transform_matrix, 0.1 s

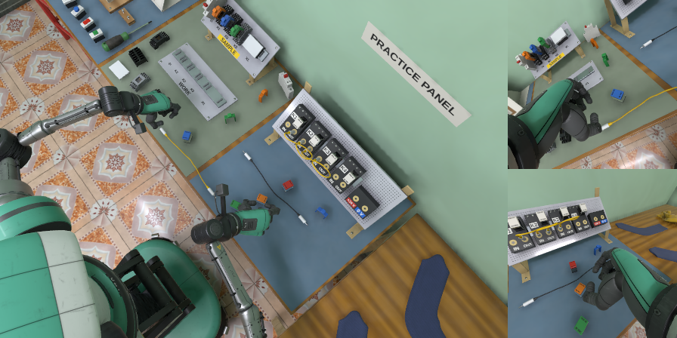R 537 -54 118, 46 35 -82, 62 -78 2, 11, tips 17 29 106, 17 65 108, 7 43 74, -10 40 66, -21 39 60. L 489 343 80, -3 -9 -100, -100 4 2, 11, tips 17 -28 106, 18 -66 108, 6 -43 74, -10 -40 66, -22 -39 59. Base. Camera 382 -212 1125, 19 23 -95, 77 -64 0
right matrix: 0.634 0.625 0.456 0.537 0.520 -0.781 0.347 -0.054 0.573 0.017 -0.819 0.118; gripper: 0.011; thumb: 0.017 0.029 0.106; index: 0.017 0.065 0.108; middle: 0.007 0.043 0.074; ring: -0.010 0.040 0.066; little: -0.021 0.039 0.060
left matrix: -0.033 -0.999 -0.027 0.489 -0.996 0.036 -0.088 0.343 0.088 0.024 -0.996 0.080; gripper: 0.011; thumb: 0.017 -0.028 0.106; index: 0.018 -0.066 0.108; middle: 0.006 -0.043 0.074; ring: -0.010 -0.040 0.066; little: -0.022 -0.039 0.059
base: 0.000 0.000 0.000

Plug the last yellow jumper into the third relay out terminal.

right matrix: 0.635 0.625 0.453 0.538 0.520 -0.780 0.347 -0.054 0.571 0.015 -0.821 0.118; thumb: 0.017 0.028 0.106; index: 0.018 0.065 0.108; middle: 0.006 0.043 0.073
left matrix: -0.026 -1.000 -0.008 0.473 -0.999 0.026 -0.024 0.367 0.024 0.007 -1.000 0.055; thumb: 0.017 -0.029 0.106; ring: -0.010 -0.040 0.065; little: -0.022 -0.039 0.060
